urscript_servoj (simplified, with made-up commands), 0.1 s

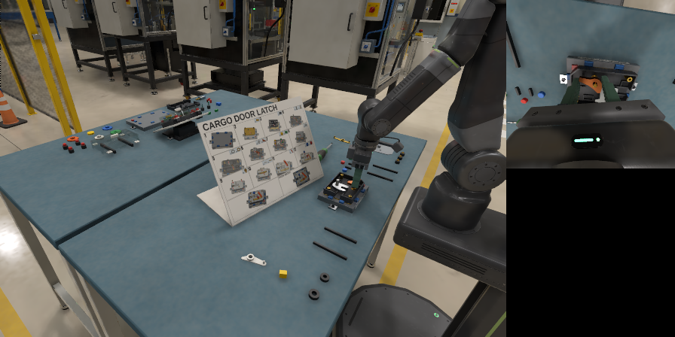R joints -29 21 125 0 34 -163, 327 71 58, 0 0 -100, -21 98 0, 41. Torso joints 487. Base. Camera 141 887 553, 51 -69 -52, -80 -60 2
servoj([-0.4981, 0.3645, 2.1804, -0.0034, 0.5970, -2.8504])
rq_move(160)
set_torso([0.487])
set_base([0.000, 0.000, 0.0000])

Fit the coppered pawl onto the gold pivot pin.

servoj([-0.4986, 0.3822, 2.1839, -0.0035, 0.5755, -2.8497])
rq_move(182)
